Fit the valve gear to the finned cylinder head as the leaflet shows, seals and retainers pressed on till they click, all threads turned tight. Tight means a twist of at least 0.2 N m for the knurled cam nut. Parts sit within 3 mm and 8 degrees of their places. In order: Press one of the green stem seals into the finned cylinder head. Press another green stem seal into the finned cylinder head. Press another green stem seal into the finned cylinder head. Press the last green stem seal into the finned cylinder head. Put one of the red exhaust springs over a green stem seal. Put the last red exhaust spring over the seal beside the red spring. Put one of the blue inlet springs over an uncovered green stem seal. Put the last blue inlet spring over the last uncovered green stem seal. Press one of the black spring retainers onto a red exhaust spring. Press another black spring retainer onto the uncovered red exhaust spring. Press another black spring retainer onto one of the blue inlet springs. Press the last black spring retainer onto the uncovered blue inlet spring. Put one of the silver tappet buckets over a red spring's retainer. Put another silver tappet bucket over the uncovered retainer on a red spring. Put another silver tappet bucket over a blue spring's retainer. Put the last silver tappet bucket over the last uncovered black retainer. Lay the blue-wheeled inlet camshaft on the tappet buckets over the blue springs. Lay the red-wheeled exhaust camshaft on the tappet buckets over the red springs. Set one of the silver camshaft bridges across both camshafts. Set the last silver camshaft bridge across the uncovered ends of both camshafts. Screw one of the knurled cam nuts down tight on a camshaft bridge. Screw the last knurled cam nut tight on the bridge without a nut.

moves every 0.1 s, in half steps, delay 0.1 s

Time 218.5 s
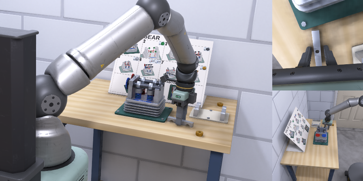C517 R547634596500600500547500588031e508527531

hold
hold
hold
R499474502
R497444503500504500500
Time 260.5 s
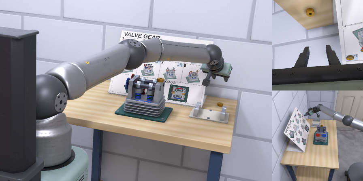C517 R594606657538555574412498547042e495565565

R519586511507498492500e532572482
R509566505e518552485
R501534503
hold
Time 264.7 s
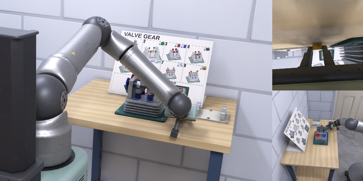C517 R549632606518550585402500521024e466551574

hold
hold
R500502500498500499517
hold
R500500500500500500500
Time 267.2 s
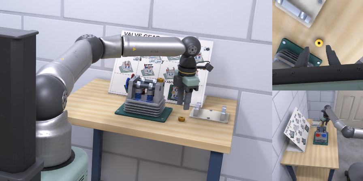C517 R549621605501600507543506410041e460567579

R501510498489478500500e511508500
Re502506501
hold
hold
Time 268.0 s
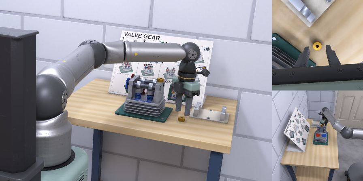C517 R549628604500600499556500417041e462571579

R500532500
R500520500
R500508500
hold
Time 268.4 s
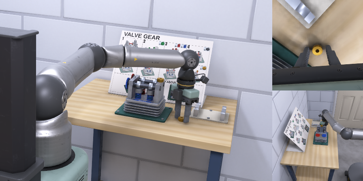C517 R549634604500600500556500417041e462574579

R500500500500500500460
hold
hold
hold
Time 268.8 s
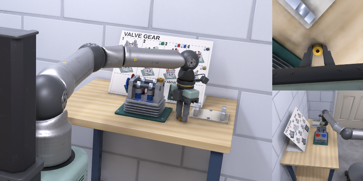C517 R549634604500600500556500417024e462574579

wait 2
R500474500e498494499
R499442502500498500500e501478498
R497416503502492501500e500460496
R492404504500482500500e500446494
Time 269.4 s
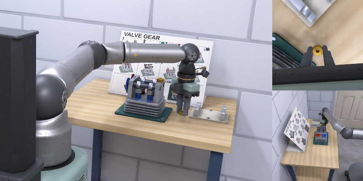C517 R549626605500600500557500418024e462572579

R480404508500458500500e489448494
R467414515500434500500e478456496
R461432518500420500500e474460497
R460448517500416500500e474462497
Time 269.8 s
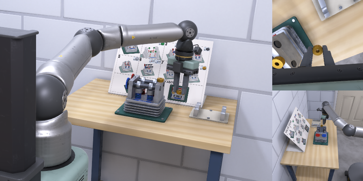C517 R544606607500600500583500445024e459561578

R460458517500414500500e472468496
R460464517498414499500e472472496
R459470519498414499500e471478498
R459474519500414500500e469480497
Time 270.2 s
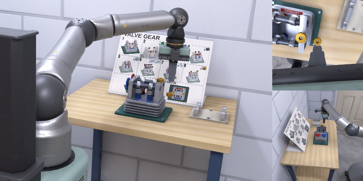C517 R535597611500600500600500507000e453554577

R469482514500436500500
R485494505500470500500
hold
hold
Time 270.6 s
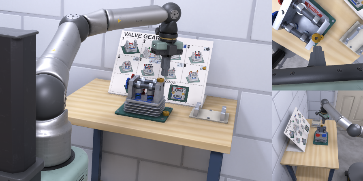C517 R529594613500600500590500544000e448550576

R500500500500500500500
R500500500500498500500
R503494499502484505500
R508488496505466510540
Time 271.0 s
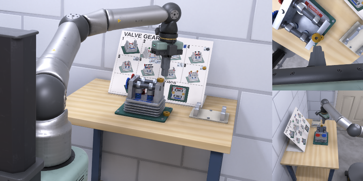C517 R529594613500600500589500546000e448550576

R515502493509448516540
R517526494511432521526e558474483
R517552494516428521500e558490487
R515574495518432520500e551514495
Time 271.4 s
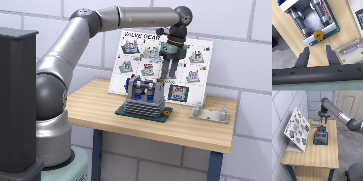C517 R533597612485599504561505579042e457545574

R511592498514448514500e539532504
R510598497512466509500e526542510
R503584497507482505500
R503562499504492501500
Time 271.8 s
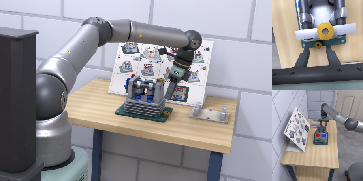C517 R535617611474596507529501596042e466551574

R502534501
hold
hold
R500500500
hold
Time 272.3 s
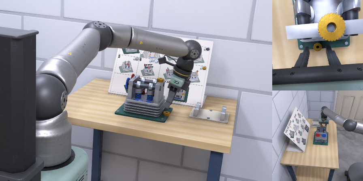C517 R535623611473596508527500596042e467555575

R500512500
R500524500
R500532500
R500532500
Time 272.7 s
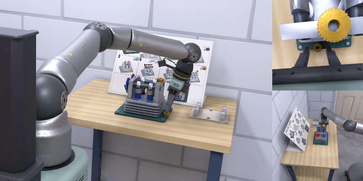C517 R535626611474596508528500596042e467556575

R500526500e496520505
R500518500e499514504
R498510499e499506502
hold
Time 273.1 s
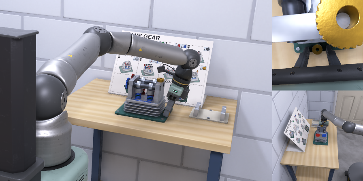C517 R535632611474596508528500596042e467559576

R500500500
R500500500500500500460
hold
hold
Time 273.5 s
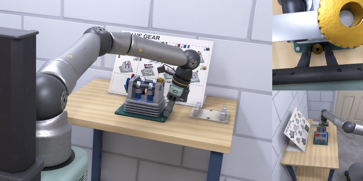C517 R535632611474596508528500596025e467559576

hold
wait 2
R499474502
R499446502
R500420500e499464491
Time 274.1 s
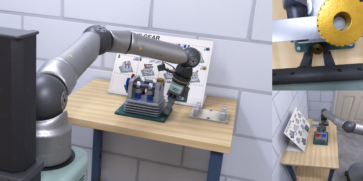C517 R535628611474596508528500596025e467558576

R500406500e498460489
R497400501
R492398504e503436475
R482400508e497434473
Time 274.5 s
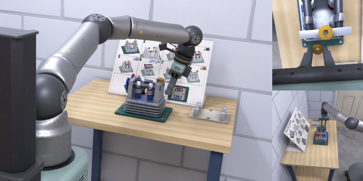C517 R534607611474596508528500596025e466549573

R470404512e490434471
R450418520e474444478
R435434527e457460488
R418466536e443476498
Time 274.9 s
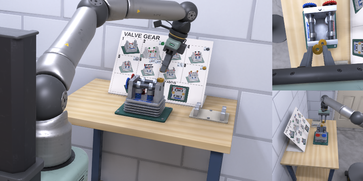C517 R526588615474596508528500596025e463535567

R411498539e435488503
R416526537e435500508
R426546532e441510510
R449550524
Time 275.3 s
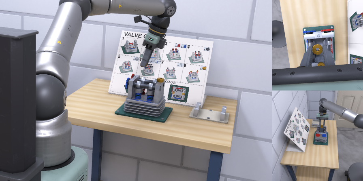C517 R507589623474596508528500596025e449531568

R470544512
R488526504
hold
hold
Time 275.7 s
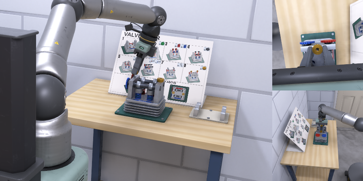C517 R501597626474596508528500596025e443534569

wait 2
R502504501
R502510501
R500514500
R500512500
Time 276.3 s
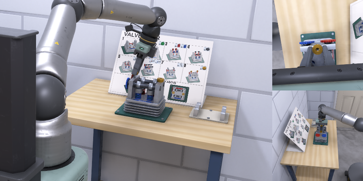C517 R502598626474596508528500596025e443534569

R500508500
hold
hold
R500502500500516500500
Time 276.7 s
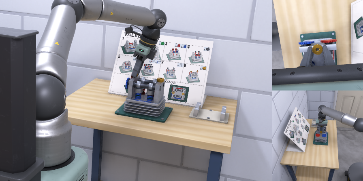C517 R502599626473596508528500596025e443535570

R500502500500532500500e483500500
R500502500500536500500
R500502500500536500500
R500502500500536500500
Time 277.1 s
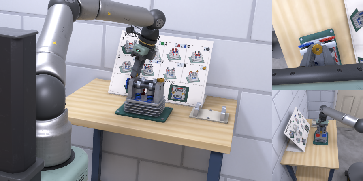C517 R502599626476596513548500588025e441534569

R500502500500536500500e479500499
R500502500500536500500
R500502500500536500500
R500502500500538500500
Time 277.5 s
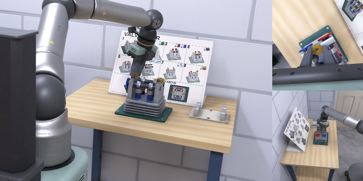C517 R502599626480596520570500571025e436533569

R500502500500538500500e477504500
R500502500500536500500
R500502500500532500510
R500502500500520500500
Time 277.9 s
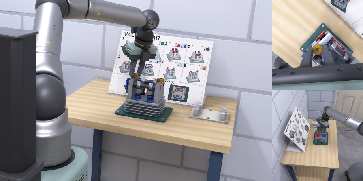C517 R502599625486596524587500549030e431533568

R499500502496508499500
R500498500486502493500
R500498500473498488500
R497498501468498484500e495540519
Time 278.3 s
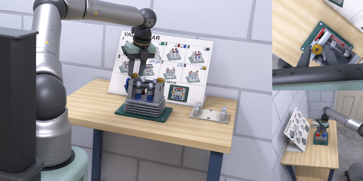C517 R502599625491598518590500543035e429535568

R499498502470492484500
R497498501483456489500
R503500499495416496500e505490498
R501500498500396500500
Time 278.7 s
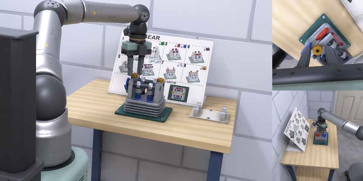C517 R501599626500600500577500563035e429540571

R500502500500394500500e508478490
R500498500500394500500
R500498500500394500500e511478489
R500498500500394500500
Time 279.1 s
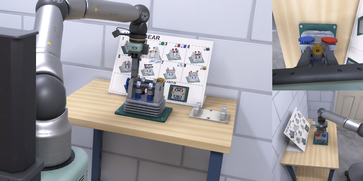C517 R501599626500600500507500600035e431536569

R502502501500398500500e522462481
R503502499500422500500e551430461
R501502498500448500500e576414445
R498498499502458501500e586426442
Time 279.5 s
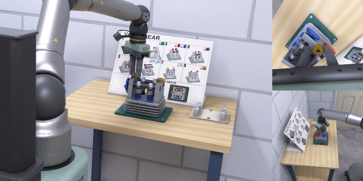C517 R502599625500600499444501583035e437526564

R497498501502460501500e588446447
R497498501500462500500e588460452
R497496503500472500500e564476466
hold
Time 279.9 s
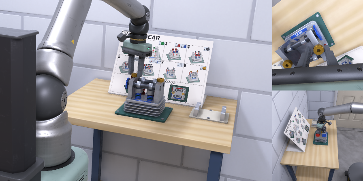C517 R502599625500600500423500564035e456513552

hold
R498502499500500500500
hold
R500502500500500500466
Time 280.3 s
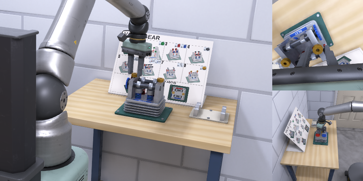C517 R502599626500600500421500561035e460512550

hold
hold
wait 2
R500500500500528500500e508500496
R500502500500572500500
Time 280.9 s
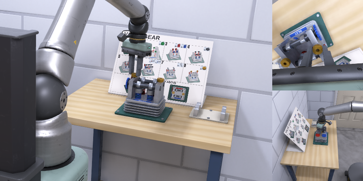C517 R501599626500600500421500561024e460512550

R500502500500598500500
R500502500500606500500
R500502500500606500500
R500502500500606500500
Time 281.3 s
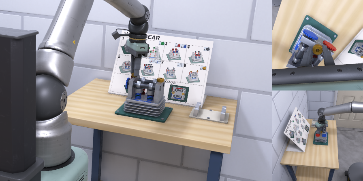C517 R502599626500600500475500597024e458512551

R500502500500608500500
R500502500500606500500e473510516
R500502500500606500500
R500502500500606500500
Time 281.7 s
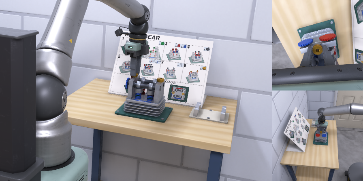C517 R502599626500600500553500585024e453514554

R500502500500606500500
R500502500500606500500e473516516
R500502500500608500500
R500502500500608500500
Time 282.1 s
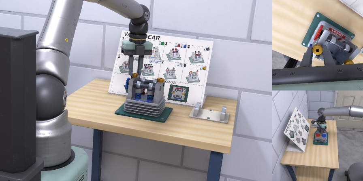C517 R501599626500600500598500521024e448517557

R500502500500606500500
R500502500500606500500e474520518
R500502500500606500500
R500502500500606500500
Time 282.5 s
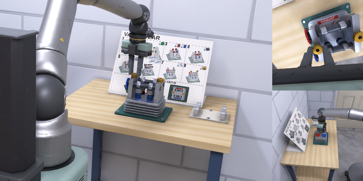C517 R501599626500600500582500443024e443520560

R500502500500606500500
R500502500500606500500e479524518
R500502500500606500500
R500502500500606500500
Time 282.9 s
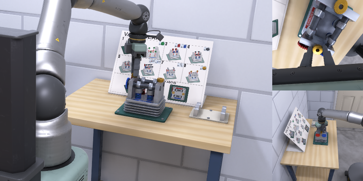C517 R501599626500600500515500401024e438524563

R500502500500606500500e481526516
R500502500500608500500
R500502500500608500500
R500502500500606500500e486526514
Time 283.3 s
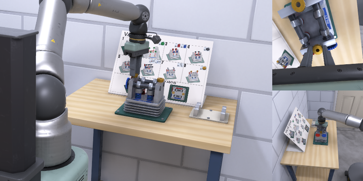C517 R501599626500600500439500421024e434529566

R500502500500606500500
R500502500500606500500
R500502500500606500500e488528515
R500502500500606500500e485538518
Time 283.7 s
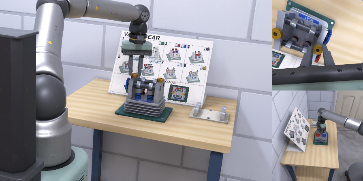C517 R501599626500600500400500490024e431534569

R500502500500606500500
R500502500500606500500e491530514
R500502500500578500500
R500502500500536500500
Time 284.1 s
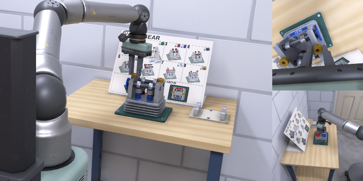C517 R502599626500600500424500565024e429541572

hold
hold
R500502500500500500510
R500502500500500500509
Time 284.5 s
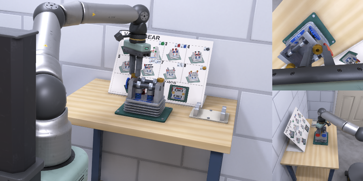C517 R502599626500600500436500576024e428542572

hold
hold
R500498500500488500500
R500498500500450500500
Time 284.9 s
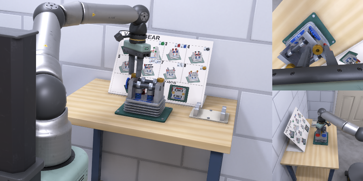C517 R501599626500600500435500576033e428542572

R500500500500412500500e507484494
R500500500500396500500
R500500500500394500500
R500498500500394500500e510478491
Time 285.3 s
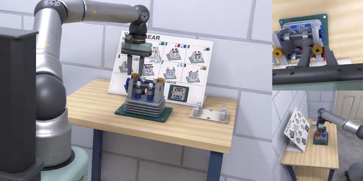C517 R501599626500600500402500520033e429539571

R502500501500394500500
R500500500500394500500
R501500498500394500500e511478489
R500500500500394500500
